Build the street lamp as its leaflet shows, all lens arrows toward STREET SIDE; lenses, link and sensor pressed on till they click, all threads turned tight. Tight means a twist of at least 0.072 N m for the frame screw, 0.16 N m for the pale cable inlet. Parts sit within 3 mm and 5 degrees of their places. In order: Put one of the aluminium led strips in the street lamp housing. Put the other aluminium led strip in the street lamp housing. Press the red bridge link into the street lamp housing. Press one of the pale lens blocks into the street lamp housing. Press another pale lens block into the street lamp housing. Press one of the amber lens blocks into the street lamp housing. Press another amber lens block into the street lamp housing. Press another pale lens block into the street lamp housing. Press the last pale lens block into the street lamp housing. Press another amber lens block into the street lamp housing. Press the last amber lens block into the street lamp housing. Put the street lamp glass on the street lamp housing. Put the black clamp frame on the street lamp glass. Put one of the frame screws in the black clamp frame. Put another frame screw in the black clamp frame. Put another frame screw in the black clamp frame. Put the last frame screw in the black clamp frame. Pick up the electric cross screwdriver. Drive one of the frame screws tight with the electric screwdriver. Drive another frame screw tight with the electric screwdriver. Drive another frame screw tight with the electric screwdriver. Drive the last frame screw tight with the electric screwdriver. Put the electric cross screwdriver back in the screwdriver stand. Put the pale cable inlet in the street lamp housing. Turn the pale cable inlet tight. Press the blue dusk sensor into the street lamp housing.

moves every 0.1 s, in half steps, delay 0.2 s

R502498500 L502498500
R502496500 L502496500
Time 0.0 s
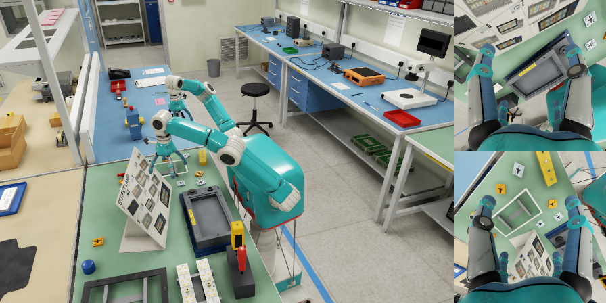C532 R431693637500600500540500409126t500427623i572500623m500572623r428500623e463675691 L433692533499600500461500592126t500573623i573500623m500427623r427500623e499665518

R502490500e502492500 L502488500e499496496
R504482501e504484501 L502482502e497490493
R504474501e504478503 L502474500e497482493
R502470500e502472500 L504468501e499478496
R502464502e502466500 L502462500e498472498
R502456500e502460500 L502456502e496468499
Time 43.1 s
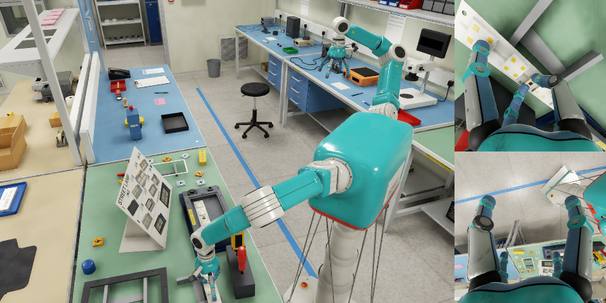C532 R624632638500600500436500423126t500427623i572500623m500572623r428500623e687614632 L475751442500600500404500473010t500512623i579500620m500489624r416500618e518647416

L519424578500532500500
L509454604500534500500
L499482621502532499500
L494494627502532499500
L494498627500532500500
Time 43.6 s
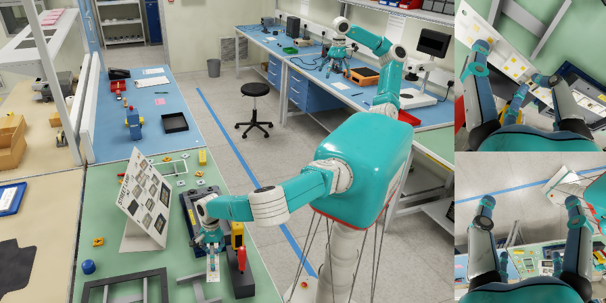C532 R625632638500600500436500423126t500427623i572500623m500572623r428500623e687614632 L479734461499600499400499498009t500512623i580500619m500489624r419500619e522643413

L497498625500530500500
L497498625502530499500
L495498624502530499500
L496498626500532500500
L499498626501532502500
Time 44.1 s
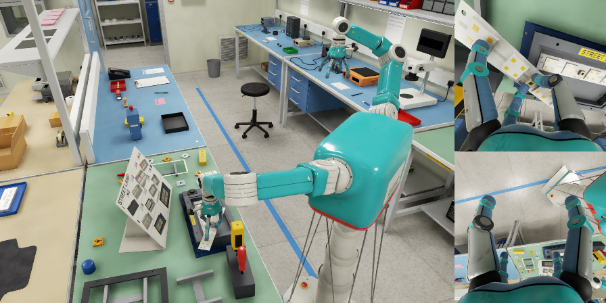C532 R624632638500600500436500423126t500427623i572500623m500572623r428500623e687614632 L477734495500600500404500527009t500512623i580500619m500489624r419500619e505646435

L513496622501532502500
L537496613501534502500e483504595
L565498597501536502500
L593498576502534499500
L608496561502532499500
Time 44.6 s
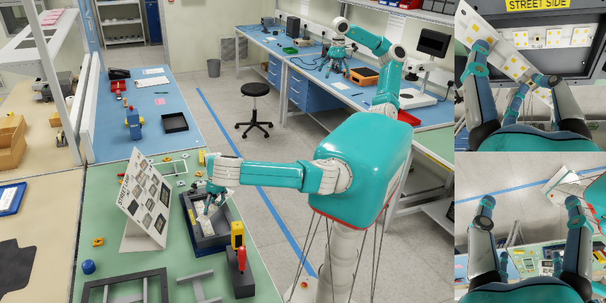C532 R624632638500600500436500423126t500427623i572500623m500572623r428500623e687614632 L482734528499600500416500555009t500512623i580500619m500489624r419500619e496649462

L613496551500530500500
L618496550500530500500
L618496550500532500500e510494575
L616498549502532499500e516496581
L616496549502530499500
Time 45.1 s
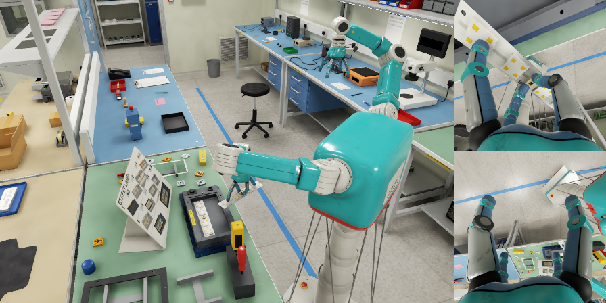C532 R624632638500600500436500423126t500427623i572500623m500572623r428500623e687614632 L511734544499600500436500577009t500512623i580500619m500489624r419500619e496649478

L614496548500530500500
L611496548500530500500
L597498541502526499500
L577498532502520499500
L548498520500512500500
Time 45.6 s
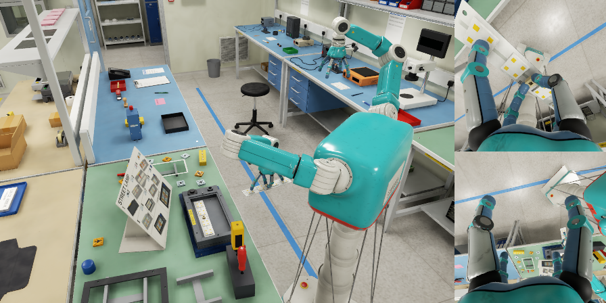C532 R624632639500600500436500423126t500427623i572500623m500572623r428500623e687614632 L541734557499600500460500592009t500512623i580500619m500489624r419500619e502649502

L521496506
hold
hold
hold
B502500500
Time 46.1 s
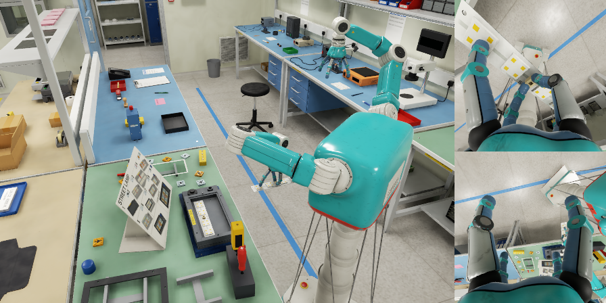C532 R624632638500600500436500423126t500427623i572500623m500572623r428500623e687614632 L550734560499600500467500594009t500512623i580500619m500489624r419500619e507650511

B509500500
B518500500
B527500500
B536500500
B544500500
